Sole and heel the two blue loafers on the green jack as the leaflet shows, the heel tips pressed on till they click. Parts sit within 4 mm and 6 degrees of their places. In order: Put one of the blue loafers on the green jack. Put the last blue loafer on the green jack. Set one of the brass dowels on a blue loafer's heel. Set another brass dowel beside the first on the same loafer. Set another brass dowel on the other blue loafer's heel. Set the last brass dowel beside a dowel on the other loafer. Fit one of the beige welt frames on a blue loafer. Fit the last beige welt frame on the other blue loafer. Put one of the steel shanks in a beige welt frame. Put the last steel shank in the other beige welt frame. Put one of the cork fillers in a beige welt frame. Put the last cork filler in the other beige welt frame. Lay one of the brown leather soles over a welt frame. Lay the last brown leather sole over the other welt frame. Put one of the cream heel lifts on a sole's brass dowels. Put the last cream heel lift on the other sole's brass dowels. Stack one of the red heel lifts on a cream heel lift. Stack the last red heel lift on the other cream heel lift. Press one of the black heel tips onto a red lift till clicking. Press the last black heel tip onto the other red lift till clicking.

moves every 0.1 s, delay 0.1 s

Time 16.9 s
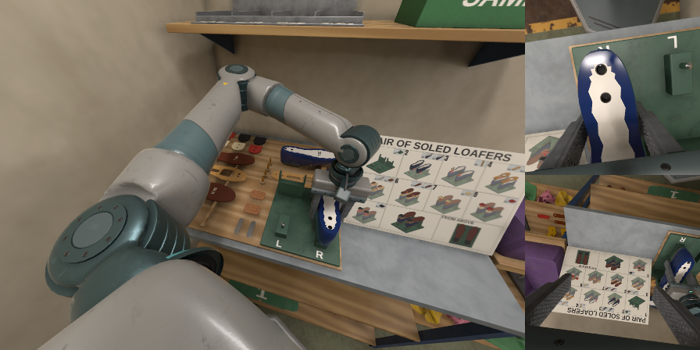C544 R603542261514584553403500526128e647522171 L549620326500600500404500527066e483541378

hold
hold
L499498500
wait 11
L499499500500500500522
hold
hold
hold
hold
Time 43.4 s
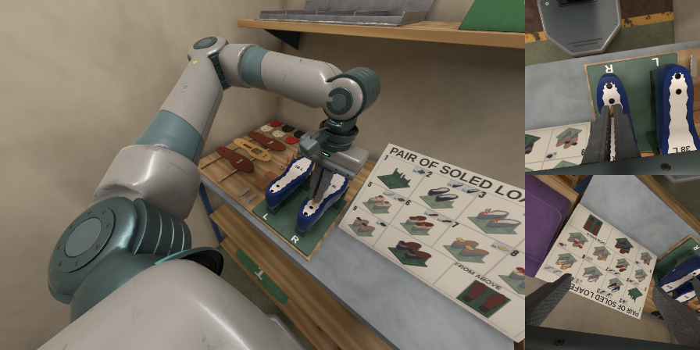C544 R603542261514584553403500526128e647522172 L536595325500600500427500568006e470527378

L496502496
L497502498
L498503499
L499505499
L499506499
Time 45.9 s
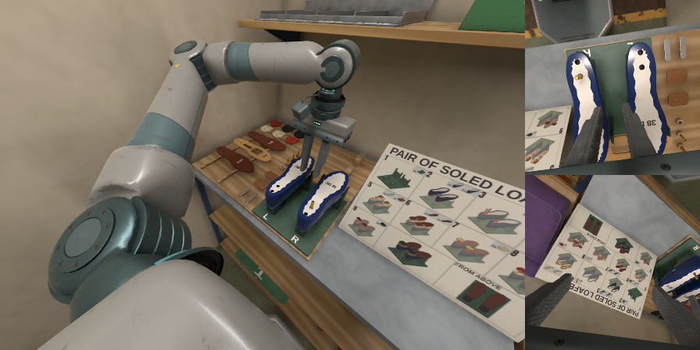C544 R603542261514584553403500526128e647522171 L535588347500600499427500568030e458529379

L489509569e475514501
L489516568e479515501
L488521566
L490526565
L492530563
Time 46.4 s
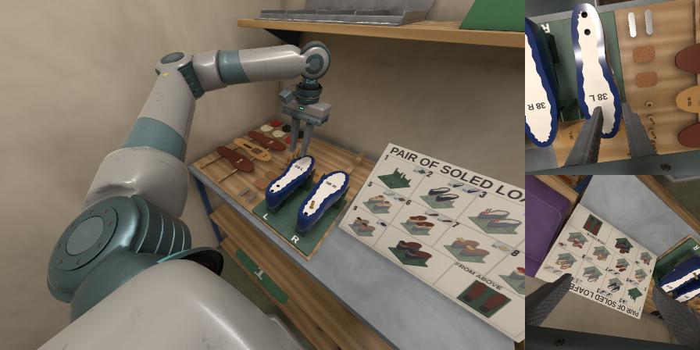C544 R603542261514584553403500526128e647522172 L531593376500600499427500568030e447535379

L495535560
L498538556
L500538549
L502536541
L502532530
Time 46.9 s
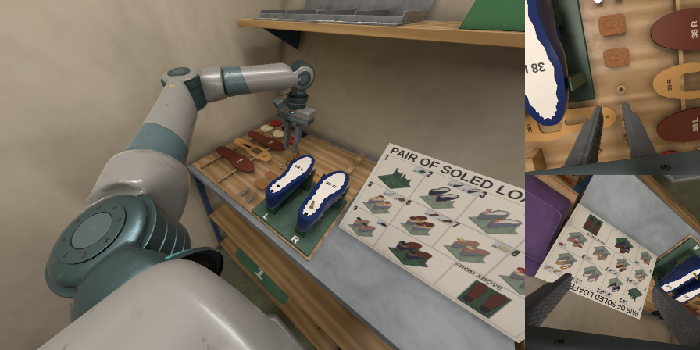C544 R603542261514584553403500526128e647522171 L529609402499600499426500568030e447544380

L502528519
L501520510e505507501
L500512504
hold
L500500499
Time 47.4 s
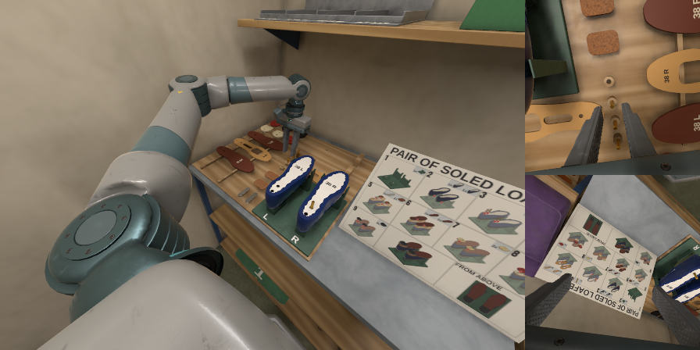C544 R603542261514584553403500526128e647522171 L530617407499600500427500568030e449548381

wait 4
L500498499
hold
hold
hold
L500507499
L500516499
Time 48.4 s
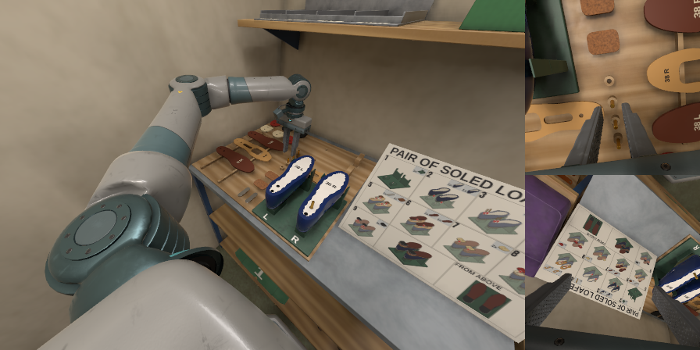C544 R603542261514584553403500526128e647522171 L530618407500600500427500568030e449548381

L500522499
L499523499
L499519499
L499515499
L500509499
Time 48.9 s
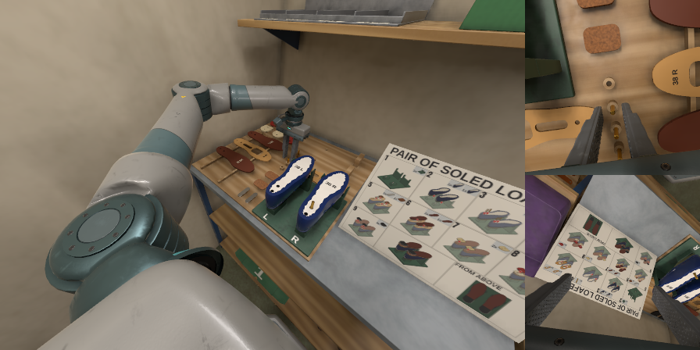C544 R603542261514584552403500526128e647522171 L530626407499600500427500568030e449552381

hold
hold
L499499499500500500470
hold
hold
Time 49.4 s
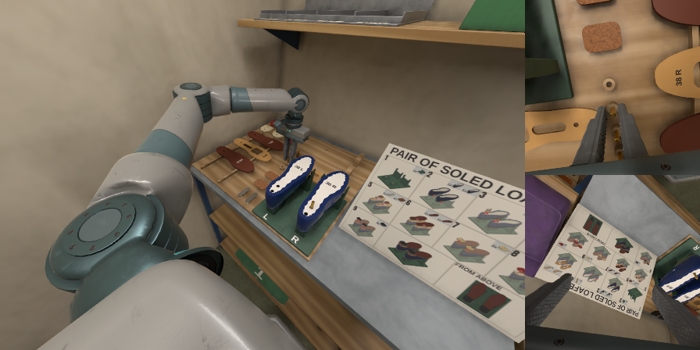C544 R603542261514584553403500526128e647522171 L530628407500600500427500568007e449553381

hold
L499497499
L499485499
L499471497e499485499
L497456488
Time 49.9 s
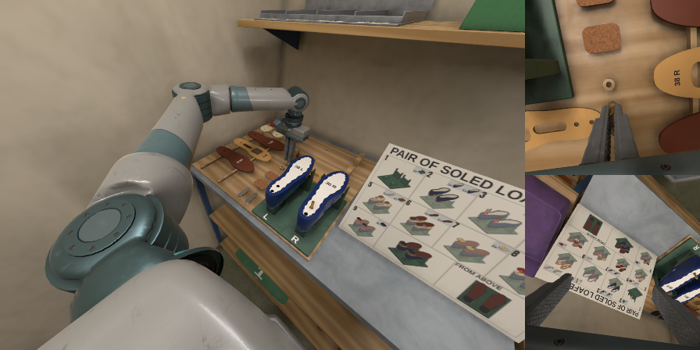C544 R603542261514584552403500526128e647522171 L530624407500600500427500568006e449551381

L495449476
L491447465
L489448456
L488452450
L487458445499500500500
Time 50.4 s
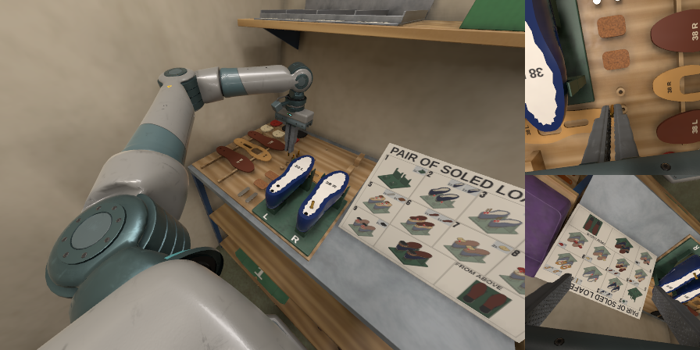C544 R603542261514584553403500526128e647521171 L527605395500600501427499568006e444543380

L486465441e486482495
L485473437
L485481434
L486489431
L488496430
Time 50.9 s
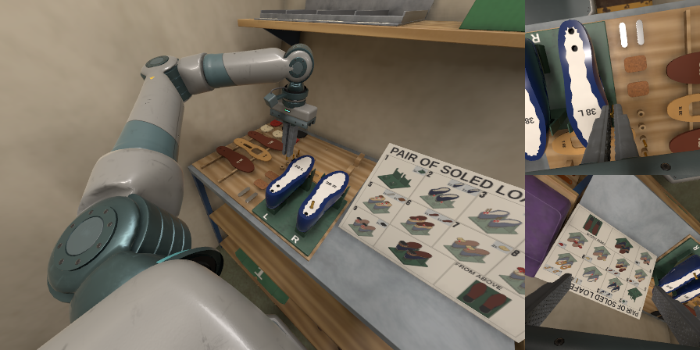C544 R603542261514584552403500526128e648522172 L521592367500600501427499568006e437536378

L492500429
L498503429
L505504430e534486503
L515502434e547481502
L523499440e556481501
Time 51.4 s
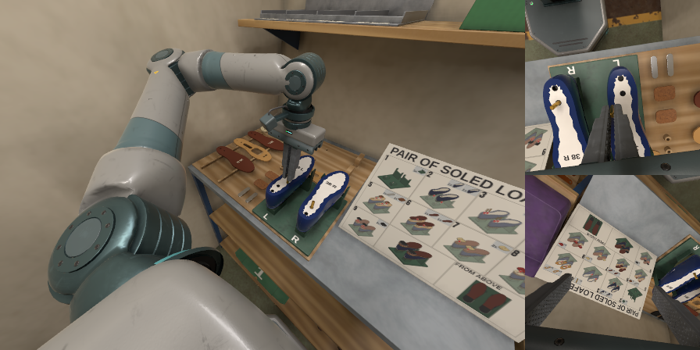C544 R603542261514584552403500526128e648522172 L520593341500600501427499568006e443533378

L527498449e558484499
L527498458e553487497
L521501469
L514504478
L507505487
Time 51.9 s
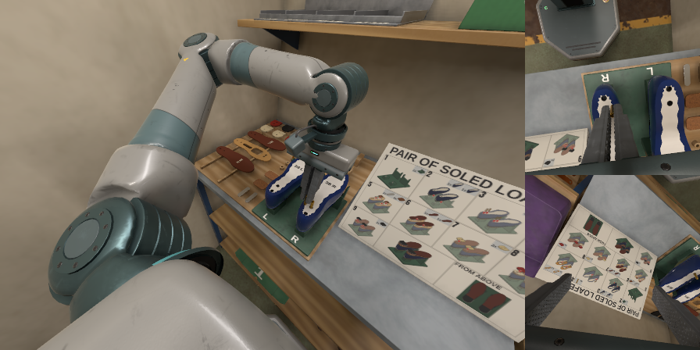C544 R603542261514584553403500526128e647522172 L531593322499600500427499568006e467525378

hold
hold
hold
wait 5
L498500499
L496501498
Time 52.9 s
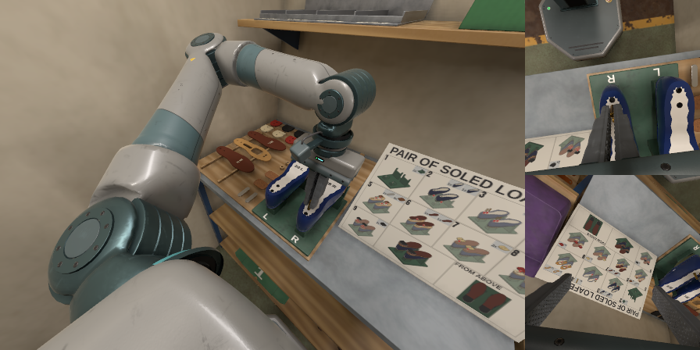C544 R603542261514584553403500526128e647522172 L532594321500600500427500568006e469525377

L495502496
L494502495
L494502495
L496502497
L497503498
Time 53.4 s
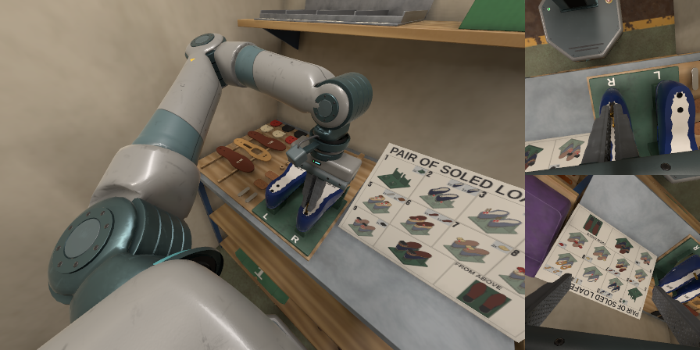C544 R603542261514584553403500526128e647522172 L530595319500600500427500568006e469526377

L499504499
L499505500
L499506500
L499506499
L499507499
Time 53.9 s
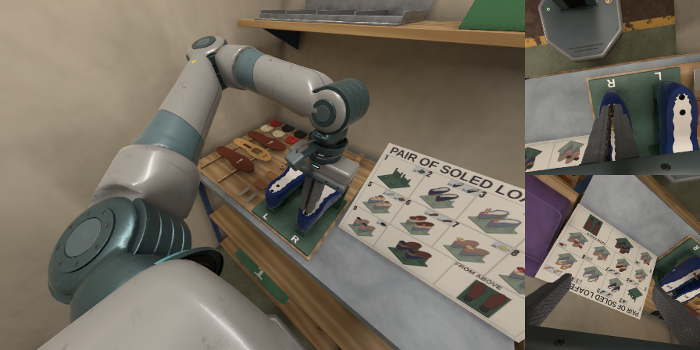C544 R603542261514584553403500526128e647522172 L530597319500600500427500568006e469527378

L499507499
L499505500
hold
hold
hold
L499500500500500500518
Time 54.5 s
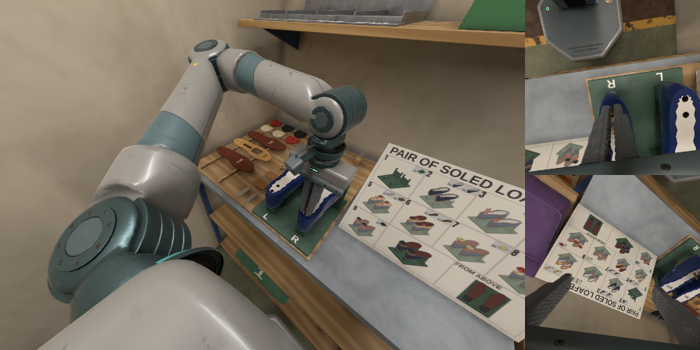C544 R603542261514584553403500526128e647522172 L530599319500600500427500568006e469528378

hold
hold
hold
hold
L499491501
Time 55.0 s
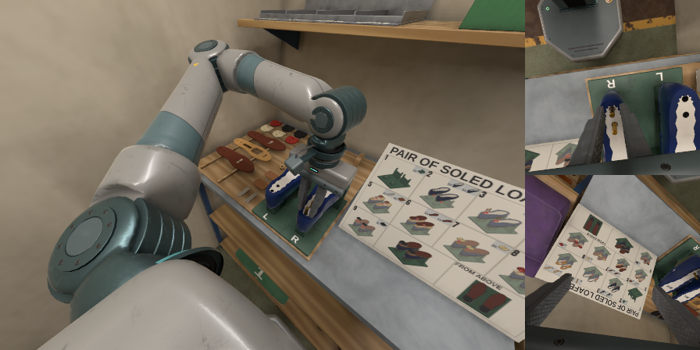C544 R603542261514584553403500526128e647522172 L530599319500600500427500568024e469529378

L499480505500500500506
L501473518
L502472534
L502479550
L501487561
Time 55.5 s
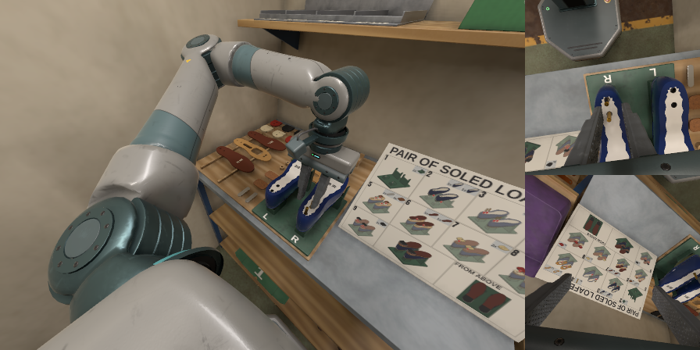C544 R603542261514584553403500526128e647522172 L531592324500600500427500568030e465526378

L500495567
L498500570e470513502
L496505570
L495509570
L496513569
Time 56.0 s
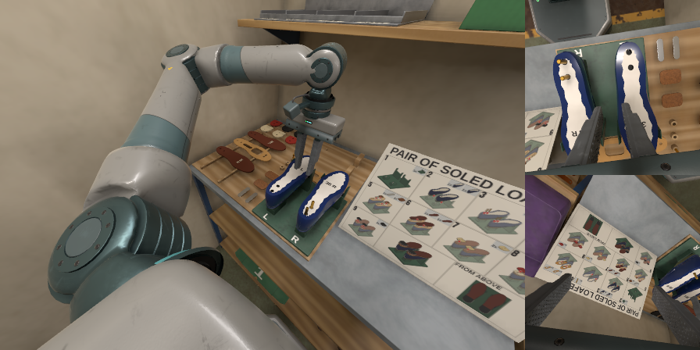C544 R603542261514584553403500526128e647522172 L531590355500600498427501568030e449533379

L498516569
L501519568
L504521567
L507523566e510512503
L509524565e515511503
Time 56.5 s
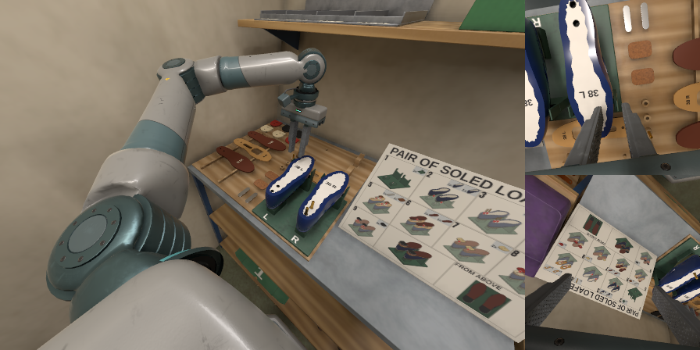C544 R603542261514584553403500526128e647522171 L531597381500600498427501568030e447539380

L510526563e519511503
L511528559
L511529551
L509529542
L507527529
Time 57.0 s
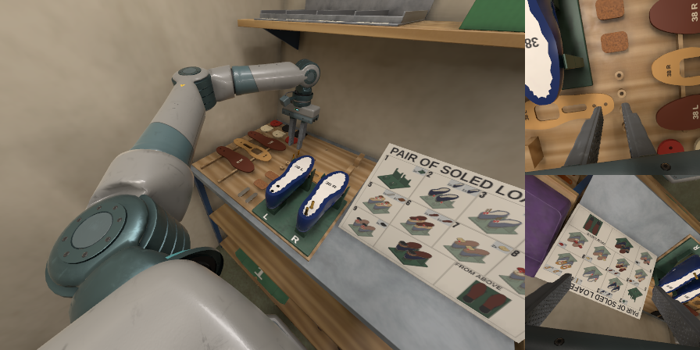C544 R603542261514584553403500526128e647522171 L535609408500600498427501568030e456545381

L504525518
L503518508
L501510504
hold
hold
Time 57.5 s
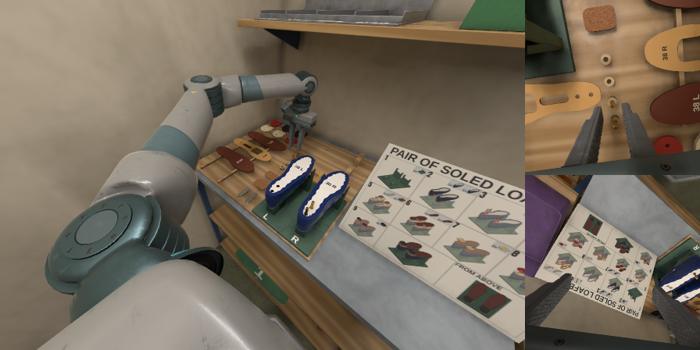C544 R603542261514584553403500526128e647522171 L537617415500600499427500568030e458548381

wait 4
L500498498
hold
hold
hold
L499507499
L499516499
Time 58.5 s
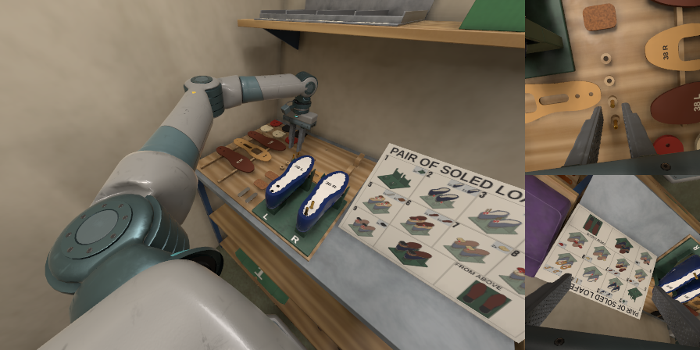C544 R603542261514584553403500526128e647522171 L537617415500600500427500568030e458548381

L499523499
L499523499e502508500
L499519499
L500514499
L500508499
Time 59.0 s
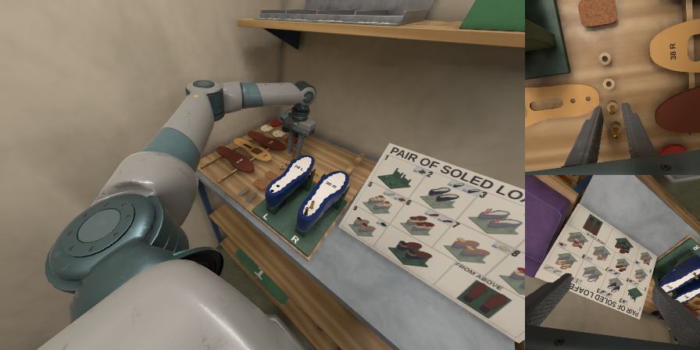C544 R603542261514584552403500526128e647521171 L537626414500600500427500568030e459551381

hold
hold
L499499499500500500470
hold
hold
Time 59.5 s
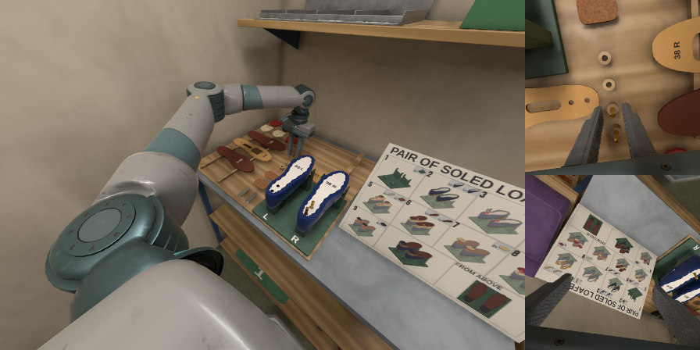C544 R603542261514584553403500526128e647521171 L537627415500600500427500568025e459552382

hold
L500497499
L500485499
L499470497
L495457487
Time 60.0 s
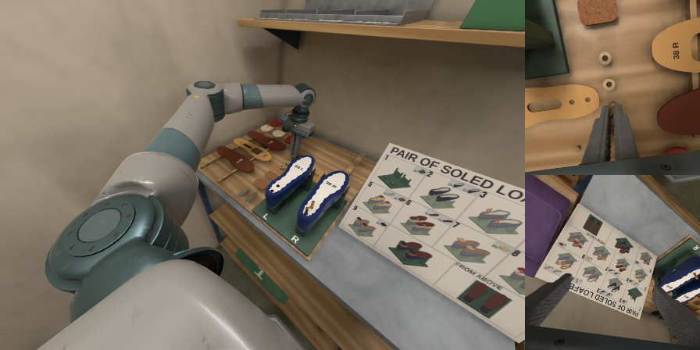C544 R603542261514584552403500526128e647521171 L537624414500600500427500568006e458550381

L490452474
L484453461
L480455451e471480496
L476459446e469481495
L473462444e468482494
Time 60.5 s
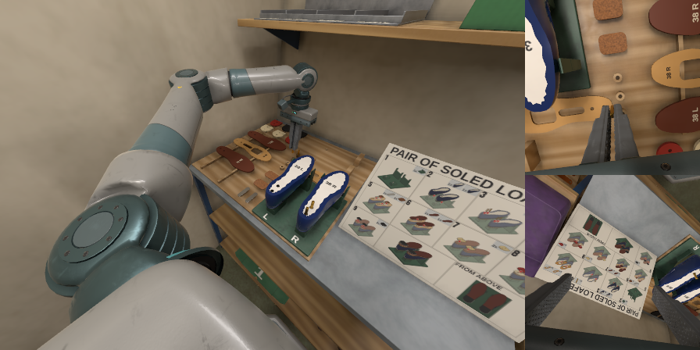C544 R603542261514584553403500526128e647522171 L531605399500600501427500568006e448542380

L471467441
L471471439
L473477436
L477482433
L482487432
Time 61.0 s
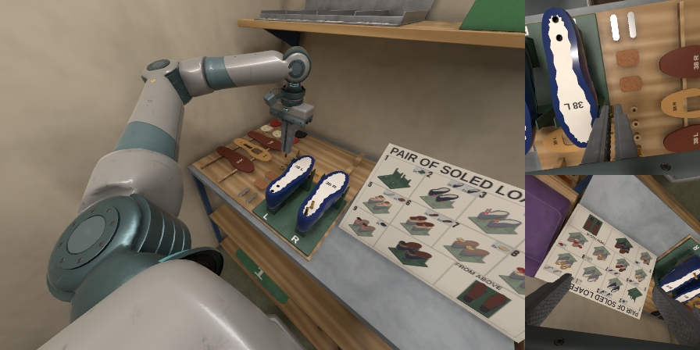C544 R603542261514584552403500526128e648522171 L521594377500600501427500568006e437538378

L486491433e497490498
L489497440499501500500e502489498
L491500448e504491499
L492505459e505496500
L494508470e505500501
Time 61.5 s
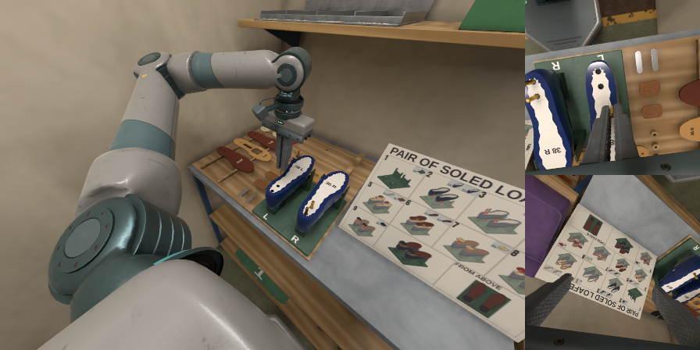C544 R603542261514584552403500526128e648522172 L515592351500600501427500568006e435534377

L496507482e504502501
hold
hold
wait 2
L498500499
L497501497
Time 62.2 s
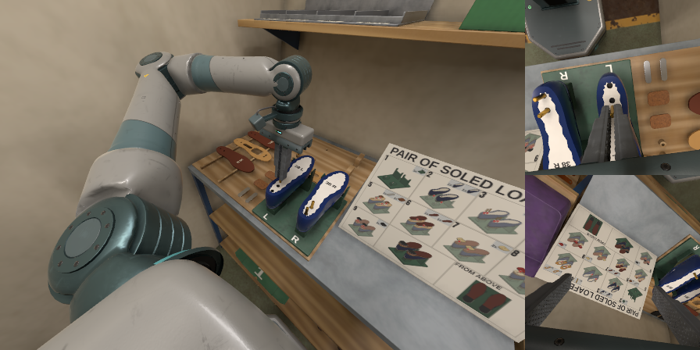C544 R603542261514584553403500526128e647522172 L515594346500600500427500568006e436535377

L495502496
L495502495
L495502495
L497502496
L498502497
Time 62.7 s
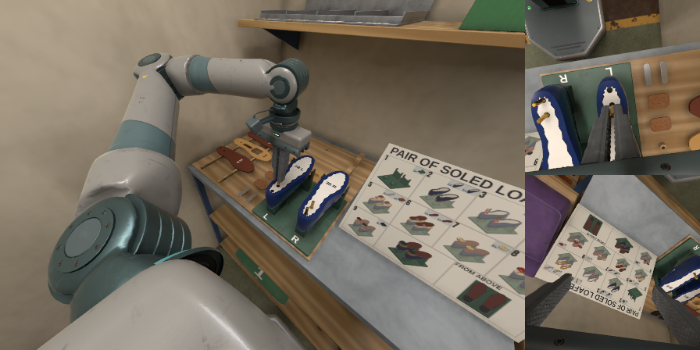C544 R603542261514584553403500526128e648522172 L513595345500600500427500569006e435535377

L499504499
L499505499
L499506499
L499506499
L499507499
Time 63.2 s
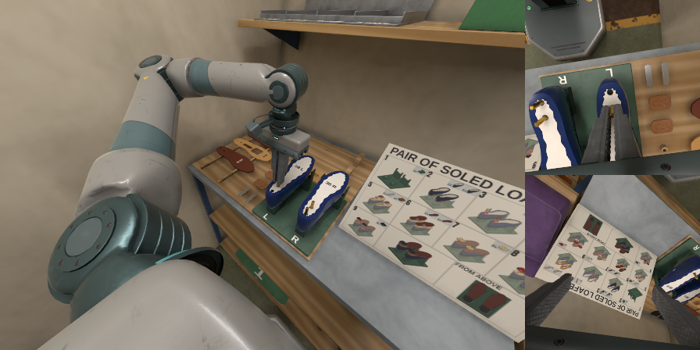C544 R603542261514584553403500526128e648522172 L513598345500600500427500568006e435536377

L499507499
hold
L499502499
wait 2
L499500499500500500518
hold
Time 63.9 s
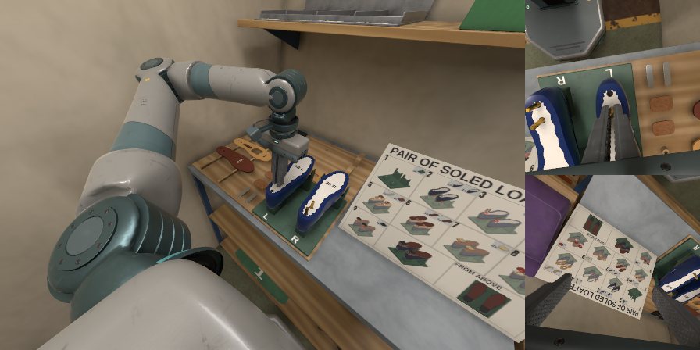C544 R603542261514584553403500526128e648522172 L513599345500600500427500568006e434537377

hold
hold
L501496500
L503487503
L509480510
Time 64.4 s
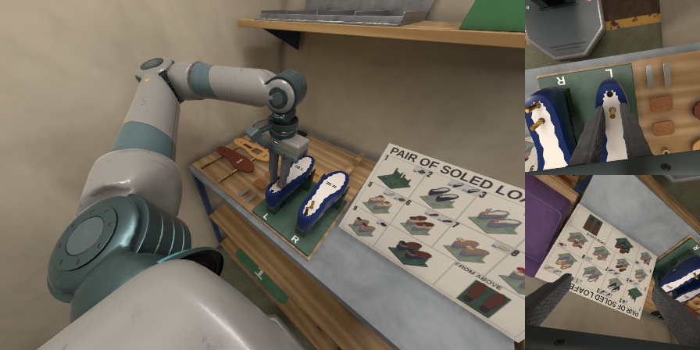C544 R603542261514584553403500526128e648522172 L513599345500600500427500568024e435537377

L519478523
L528482536500500500506
L532489548
L530497556e520502504
L525504561e515503503
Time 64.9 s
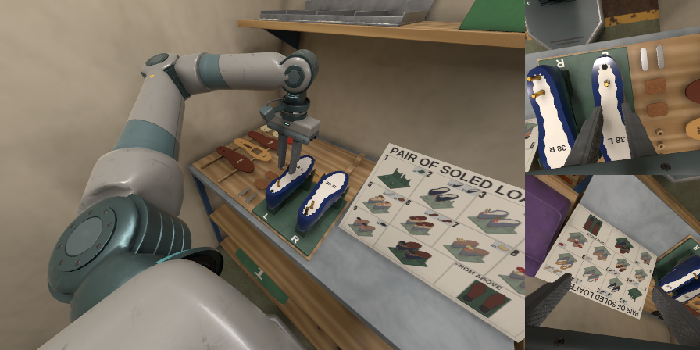C544 R603542261514584553403500526128e647522172 L522592358500600499427500569030e441535379

L518510564
L513515565
L511519565
L512522564
L515524563
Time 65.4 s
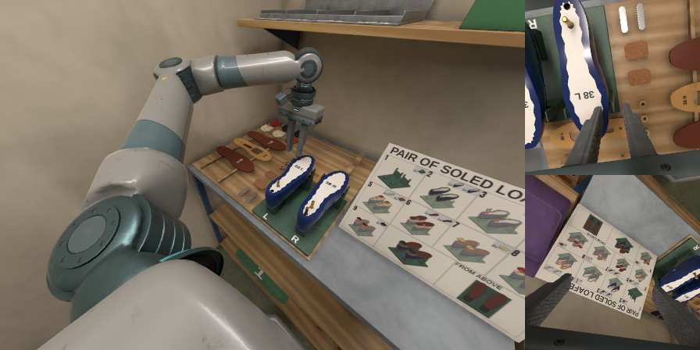C544 R603542261514584553403500526128e647522172 L530596382500600499427501568030e445538379

L519524562e529509504
L521525560
L522525556502499500500
L521524551
L518523544
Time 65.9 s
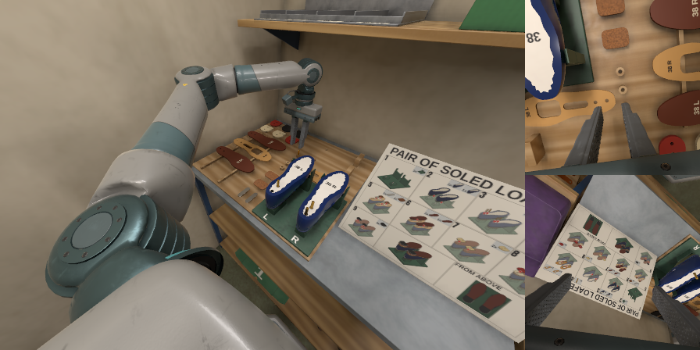C544 R603542261514584553403500526128e647522171 L538608409500600498427501568030e460544381

L515521535
L511520524
L507516515
L503511507
L501504503
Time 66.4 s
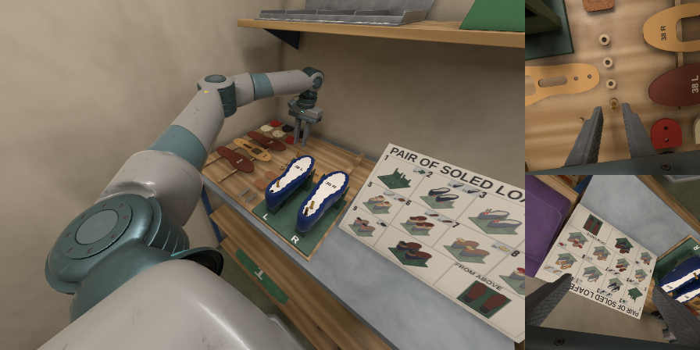C544 R603542261514584553403500526128e647522171 L544616421500600499427500568030e468548381

hold
hold
L500507499
L500516499
L499522499
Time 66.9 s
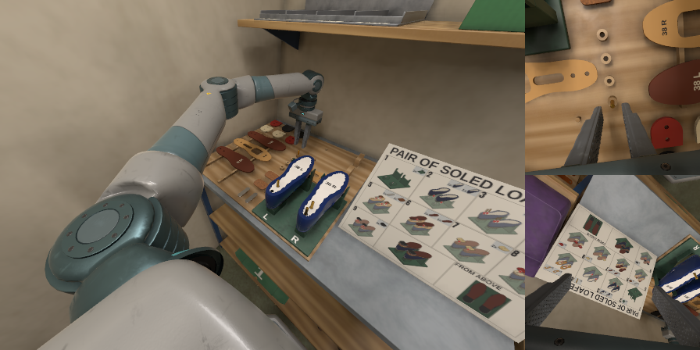C544 R603542261514584553403500526128e647522171 L544619422500600500427500568030e469550381

L499523500e504511500
L499519500e504508500
L499515499e505506500
L499509499
hold
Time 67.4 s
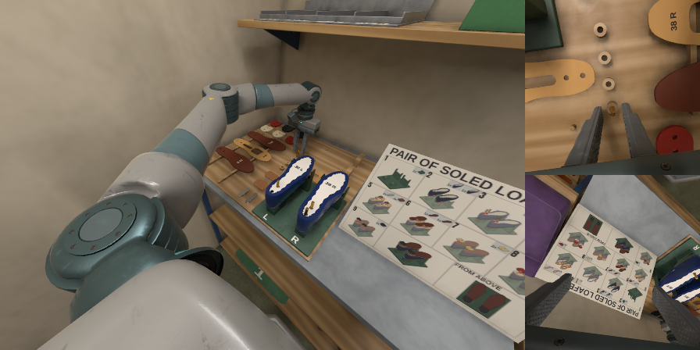C544 R603542261514584552403500526128e647522171 L544627422500600500427500568030e469553381

hold
L499499499500500500470
hold
hold
L500499499
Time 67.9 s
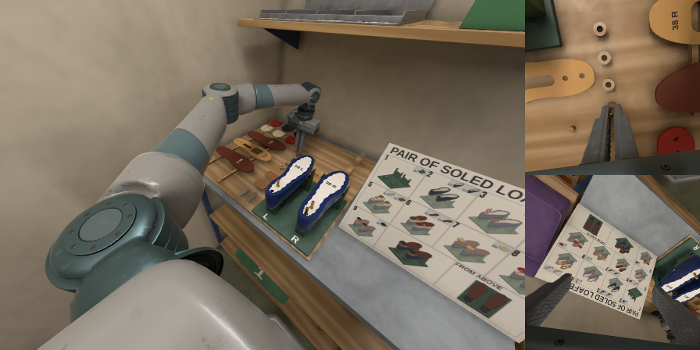C544 R603542261514584553403500526128e647521171 L544627422500600500427500568006e469553381

L500497499
L500486499
L498473497
L492464487
L484463475
L475466461e461484500
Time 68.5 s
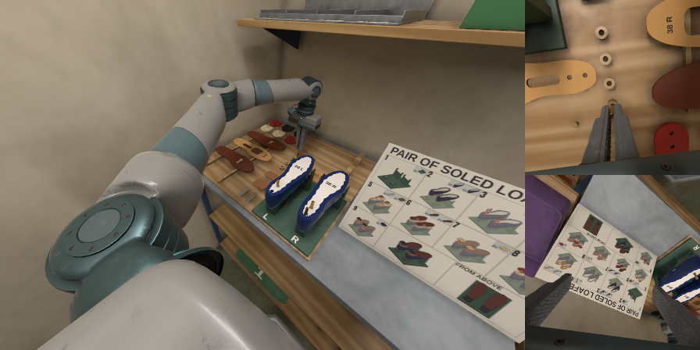C544 R603542260514584552403500526128e647521171 L543619420500600500426500568006e465548381

L468470452e455485499
L464473447e452487497
L461476445e451490495
L460478444e455493494
L459479444e454493492
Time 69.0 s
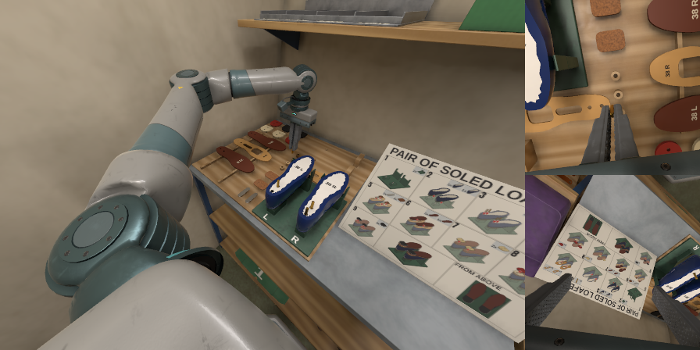C544 R603542261514584553403500526128e647522171 L532609403500600501427499568006e449544381

L458479444
L458480444
L459481443
L461481442
L465482440499501500500
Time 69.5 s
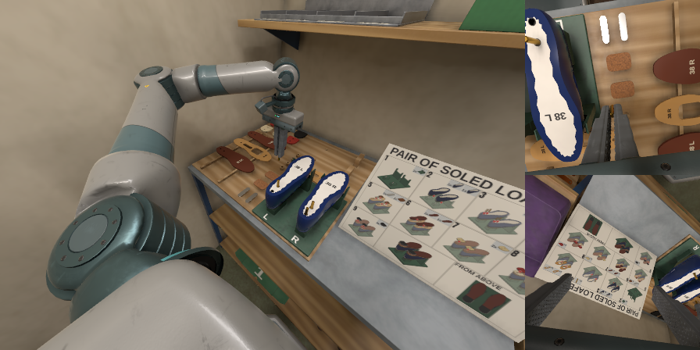C544 R603542261514584553403500526128e648522171 L513600378500600501427499568006e427542376

L470482438e479492491
L481484438
L494485440
L508490447
L516495455
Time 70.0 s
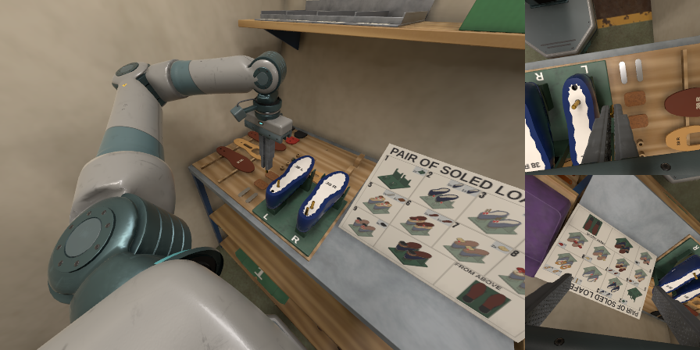C544 R603542261514584552403500526128e648522172 L505593353501600501427500568006e424537374

L517502466
L512506476
L506506486499500500500
hold
hold
